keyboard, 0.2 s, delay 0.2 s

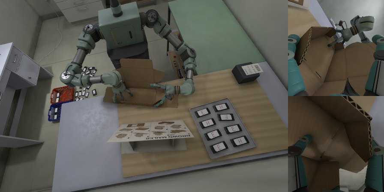R -293 915 455, -6 100 0, -99 -6 12, 135, tips 0 -75 147, 66 38 147, -66 38 146. L -48 849 425, -100 8 2, -8 -100 0, 142, tips 0 98 136, 85 -49 136, -84 -49 137. Base. Camera 1785, -12 90 42, 99 13 0

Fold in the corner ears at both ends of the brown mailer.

R> x1 thumb 0 -1 0 L> a4 w1 e1 index -1 0 1
